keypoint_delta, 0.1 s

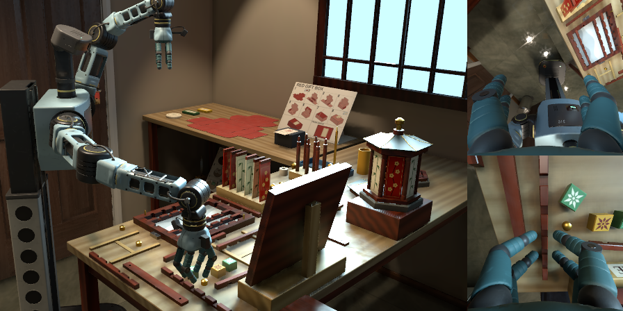R -90 705 1190, 0 100 0, 73 -1 68, 23, tips 18 -20 131, 19 19 131, -19 19 131, -19 -19 131. L -259 261 1947, 0 100 0, 18 0 -98, 112, tips 19 66 131, 19 -66 131, -19 -66 131, -19 66 131. Base. Camera 765, 0 30 95, 100 -2 0

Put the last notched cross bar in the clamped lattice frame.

R498521501497500497503500503t500500500i500500500m500500500r500500500 L500500500500500500500500500 B500500500
